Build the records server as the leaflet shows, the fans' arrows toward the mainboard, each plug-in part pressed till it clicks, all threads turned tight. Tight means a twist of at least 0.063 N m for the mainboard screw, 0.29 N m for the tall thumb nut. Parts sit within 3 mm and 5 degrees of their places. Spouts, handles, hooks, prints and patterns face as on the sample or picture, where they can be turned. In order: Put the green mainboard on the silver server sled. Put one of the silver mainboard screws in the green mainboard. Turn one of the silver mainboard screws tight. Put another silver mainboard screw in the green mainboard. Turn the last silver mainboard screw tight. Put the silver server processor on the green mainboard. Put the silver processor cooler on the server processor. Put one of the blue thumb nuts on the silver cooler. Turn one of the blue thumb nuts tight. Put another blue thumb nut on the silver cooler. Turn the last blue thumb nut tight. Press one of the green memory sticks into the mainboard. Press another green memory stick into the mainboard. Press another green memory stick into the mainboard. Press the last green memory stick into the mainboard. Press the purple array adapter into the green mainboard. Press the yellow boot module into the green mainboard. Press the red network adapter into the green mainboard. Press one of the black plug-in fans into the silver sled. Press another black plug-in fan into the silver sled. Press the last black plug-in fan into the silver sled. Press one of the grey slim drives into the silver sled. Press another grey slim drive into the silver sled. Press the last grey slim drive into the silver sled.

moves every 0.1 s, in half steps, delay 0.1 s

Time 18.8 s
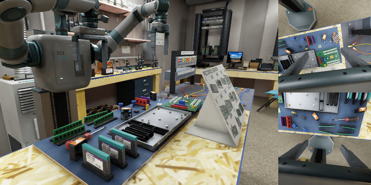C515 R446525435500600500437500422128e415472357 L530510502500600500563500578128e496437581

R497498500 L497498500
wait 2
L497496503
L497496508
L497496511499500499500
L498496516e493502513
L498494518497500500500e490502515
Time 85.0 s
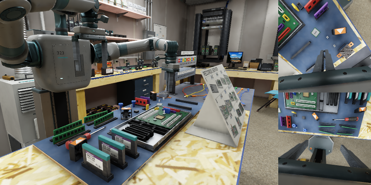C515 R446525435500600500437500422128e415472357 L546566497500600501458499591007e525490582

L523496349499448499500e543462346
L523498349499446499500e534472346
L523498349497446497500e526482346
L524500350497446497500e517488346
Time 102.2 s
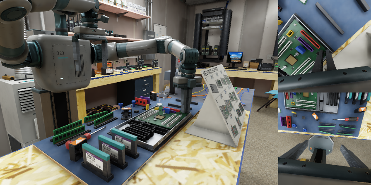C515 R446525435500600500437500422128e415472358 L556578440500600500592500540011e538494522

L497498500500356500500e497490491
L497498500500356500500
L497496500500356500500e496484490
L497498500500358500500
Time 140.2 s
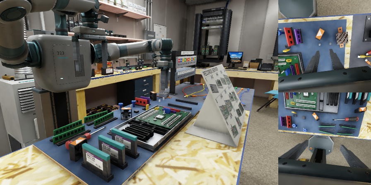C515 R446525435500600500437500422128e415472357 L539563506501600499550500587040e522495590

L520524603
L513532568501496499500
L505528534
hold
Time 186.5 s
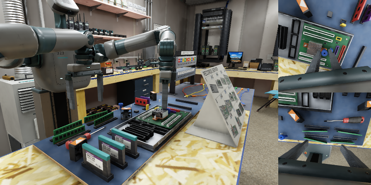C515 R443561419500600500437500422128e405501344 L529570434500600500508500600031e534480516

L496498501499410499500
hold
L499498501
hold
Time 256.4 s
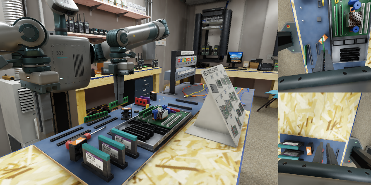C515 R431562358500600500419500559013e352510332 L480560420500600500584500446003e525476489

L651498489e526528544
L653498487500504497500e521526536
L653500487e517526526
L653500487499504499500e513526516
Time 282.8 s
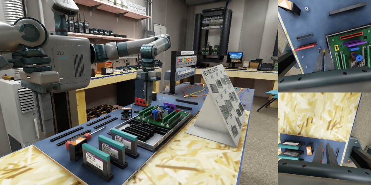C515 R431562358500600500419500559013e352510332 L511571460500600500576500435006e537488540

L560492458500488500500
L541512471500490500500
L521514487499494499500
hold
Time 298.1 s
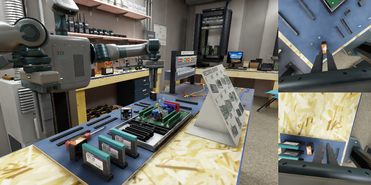C515 R431562358500600500419500559013e352510332 L521563512500600500408500461014e518501596

L497500497
hold
hold
hold
L499508499500500500519
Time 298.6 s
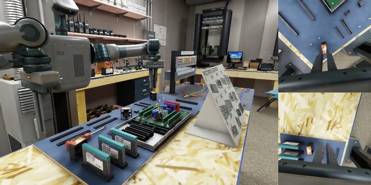C515 R431562358500600500419500559013e352510332 L521563511500600500408500461014e518501596

L500518497
L500530494
L501534493
L501538496
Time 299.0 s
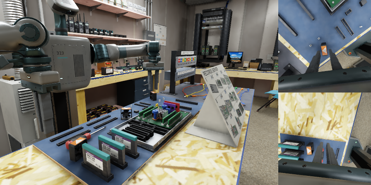C515 R431562358500600500419500559013e352510332 L521567511500600500408500461033e519501595

L499538499
L499536501
L499530501
L499520501
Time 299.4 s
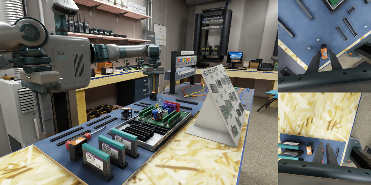C515 R431562358500600500419500559013e352510332 L521573510500600500408500461033e519503595

hold
hold
hold
hold
L499498501499500501467
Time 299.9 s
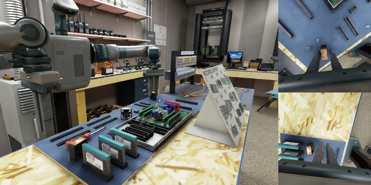C515 R431562358500600500419500559013e352510332 L521575510500600500408500461033e519504595

hold
hold
hold
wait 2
L499488499
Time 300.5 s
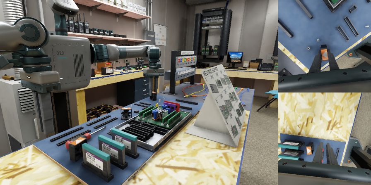C515 R431562358500600500419500559013e352510332 L521575510500600500408499461022e519504595

L499474499
L497444494501498499500
L496412484500494500500e510462482
L498398458500490500500e527452451
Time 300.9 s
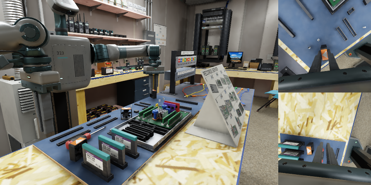C515 R432562358500600500419500559013e352510332 L521570510500600500408500460022e519503595

L497410419500486500500e546442416
L494438385500486500500e561446379
L494468363500484500500e562448355
L494486354500484500500e555454348
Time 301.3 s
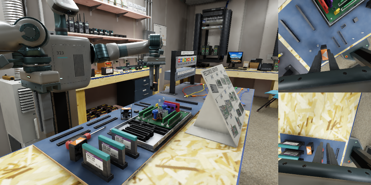C515 R431562358500600500419500559013e352510332 L521556496500600500412500453022e525494583

L494494351499482499500
L494498351499482499500
L493498350499480499500
L493500350497480500500
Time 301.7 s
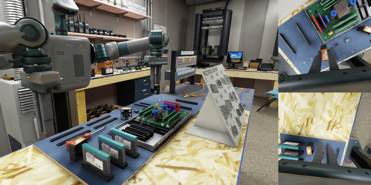C515 R431562358500600500419500559013e352510332 L521555470500600501417500444022e534487557

L493498350497480500500e507484347
L493498350497480500500e499486350
L496498350499482499500e490490350
L496498350497482497500e482494353
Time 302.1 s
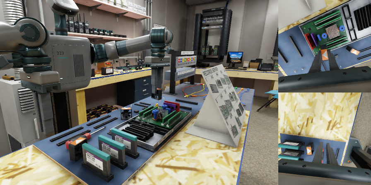C515 R431562358500600500419500559013e352510332 L520555444499600501424500435022e536484531

L496498350497482497500e473500353
L497498351497482497500e466504357
L497498351497482500500e458508357
L499510359497482500500e453516364
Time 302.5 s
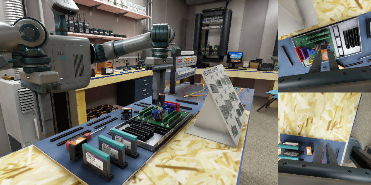C515 R431562358500600500419500559013e352510332 L520555418500600501432501427022e533483505

L497530371497484500500
L498546401497486497500
L501550441497488497500
L503540475497490497500
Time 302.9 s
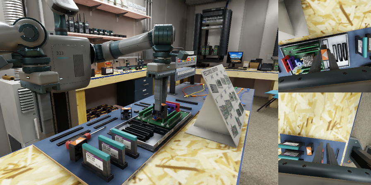C515 R431562357500600500419500559013e352510332 L519560397499600501439500421022e525487483

hold
hold
hold
L500500503
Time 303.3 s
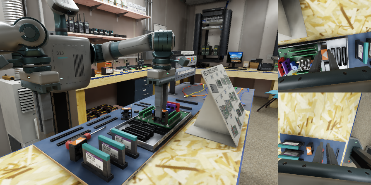C515 R431562358500600500419500559013e352510332 L519564395500600500442500419022e524490480

hold
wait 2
L501498504
L503498506
hold
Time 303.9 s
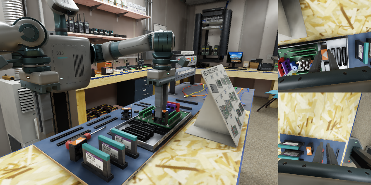C515 R431562358500600500419500559013e352510332 L519565395500600500442500419022e524490480

hold
hold
L499512504
L499526504
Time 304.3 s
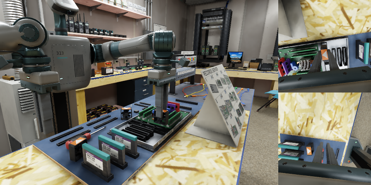C515 R431562358500600500419500559013e352510332 L520565395500600500442500419022e524490481

L499538504
L500538503e500522494
L500536503e499520490
L500530503e499516493
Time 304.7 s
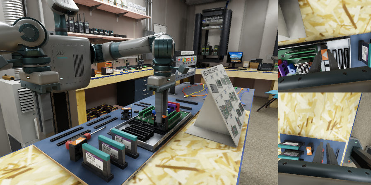C515 R431562358500600500419500559013e352510332 L520571395500600500442500419022e525493481

L500528503
L500530503
L500530503
L499536504500498500500
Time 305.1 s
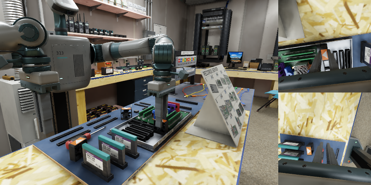C515 R431562358500600500419500559013e352510332 L520575395500600500442500419022e525495480

L499538504
hold
hold
hold
L499520504
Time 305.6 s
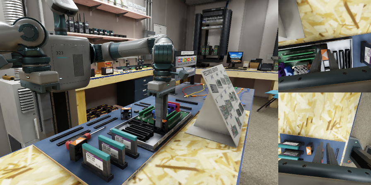C515 R431562358500600500419500559013e352510332 L520575395500600500442500419022e524496480

L499506504
L499498504
L499494504
L499492504
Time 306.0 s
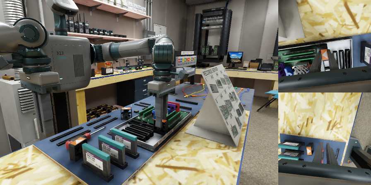C515 R431562358500600500419500559013e352510332 L520575395500600500442500419022e525496480

hold
hold
R517498503500494500520 L499494504500500500511
R540500503500486500500 L499496504
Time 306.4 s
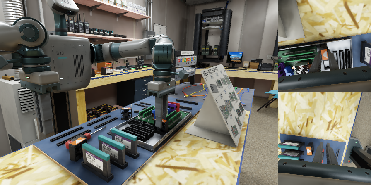C515 R431562358500600500419500559019e352510332 L520575395500600500442500419025e525496480

R578502502500480500500
R605506498500478500500 L501500501
R603506500499478499500 L501484501
R579504501499480499500 L499460504e496478499
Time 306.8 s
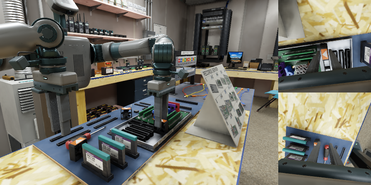C515 R445563357500600501413499549033e363511332 L520574395500600500442500419033e525496480

R544500502 L494422511e496454507
R517498503499494499500 L484396524e498440518
L464406558500496500500e512444547
L447436594500490500500e525454571
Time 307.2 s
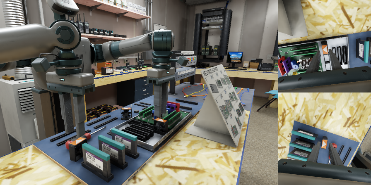C515 R452563357500600500410500543033e372511333 L518561397500600499442500419033e525489482

L448468627501474501500e536466599
L465484644501458501500e538474616
L494492651501442501500e538482630
L525496652501430501500e534488640
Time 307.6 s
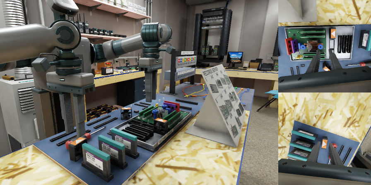C515 R452563357500600500410500543033e372511333 L511555418501600499456500410033e530481498

R500498503 L547498650500422503500e528496646
L558498648500418503500e520500649
L562498646501414501500e511502649
L564498645501412501500e503508646
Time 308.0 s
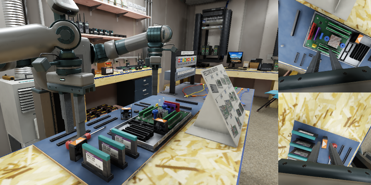C515 R453563357500600500410500543033e372511333 L518555443500600499500499400033e535479523

L564498645501414501500e496514644
L562498643501416501500e489518643
L559496641501420501500e480518634
L557496632503424500500
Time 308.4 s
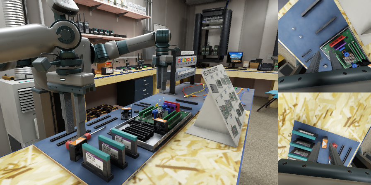C515 R453563358500600500410500543033e372511333 L531554470500600499554499416033e533481556

L544498605503432500500
L530498574503442500500
L517498540503462500500
hold
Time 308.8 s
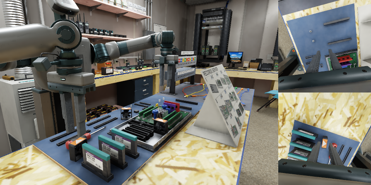C515 R453563358500600500410500543033e372511333 L537554484500600499578500438033e530484568

L500498506501494499500
hold
hold
L497498500
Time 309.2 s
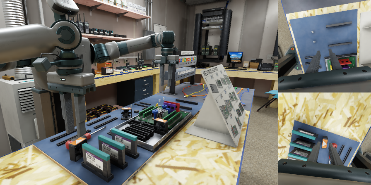C515 R453563357500600500410500543033e373511333 L537554485500600500582500442033e529485570

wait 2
R497498497 L497498497
L496498496
R496498499
hold
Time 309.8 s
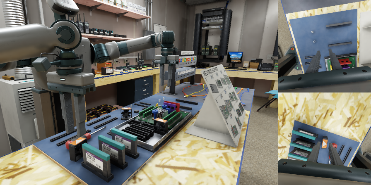C515 R453563357500600500410500543033e372511333 L537554485500600500581500442033e530484570

hold
hold
R500516506
R501532510e507510501
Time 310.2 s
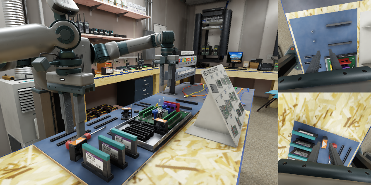C515 R452563357500600500410500543033e372511333 L537554485500600500581500442033e530484570

R501548510
R501550507
R499546504
R499538501
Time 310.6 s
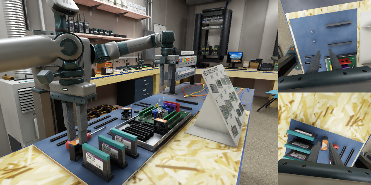C515 R453571359500600500410500543033e372514333 L537554485500600500581500442033e530485570

R497524500
R497512500
hold
R499500501
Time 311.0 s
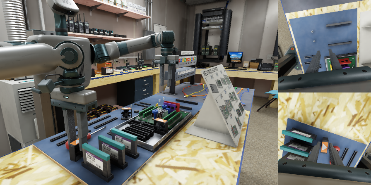C515 R453575358500600500410500543033e372516333 L537554485500600500581500442033e530485570

hold
hold
R499498501500500500467
hold
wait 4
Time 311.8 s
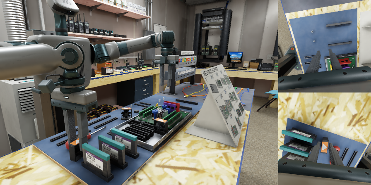C515 R453575359500600500410500543022e372516333 L537554485500600500581500442033e530485570

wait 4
R497490500
R497476500
R500448503500510500500
R507414507500526500500
